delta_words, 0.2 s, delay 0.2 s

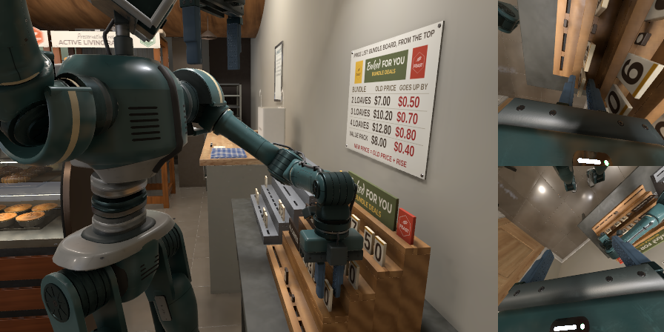R -52 -55 532, 0 100 0, 42 0 91, 110. L 155 377 569, 0 100 -1, 100 0 9, 22. Base. Camera 1288, 0 22 98, 100 0 0

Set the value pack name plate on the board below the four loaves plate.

R right 0 L right 1 up 19 away 4 tipaway 0
